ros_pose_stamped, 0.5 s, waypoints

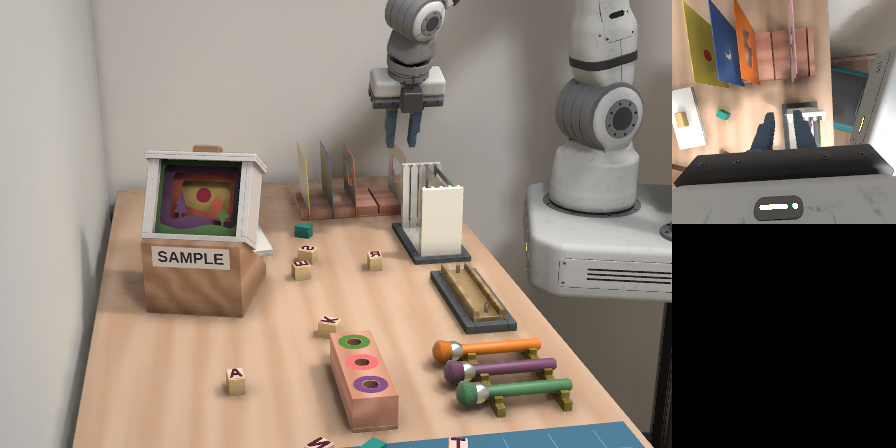R 382 123 960, 11 -32 -94, -95 -31 0, 25. Camera 248 1658 1364, 15 -93 -34, -99 -15 -1
pose: {position: {x: 0.3818, y: 0.1231, z: 0.9597}, orientation: {x: 0.795, y: -0.581, z: 0.141, w: 0.100}}
gripper: {position: 0.0246}

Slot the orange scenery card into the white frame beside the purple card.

pose: {position: {x: 0.4758, y: 0.0272, z: 0.9391}, orientation: {x: 0.795, y: -0.581, z: 0.141, w: 0.101}}
gripper: {position: 0.0258}
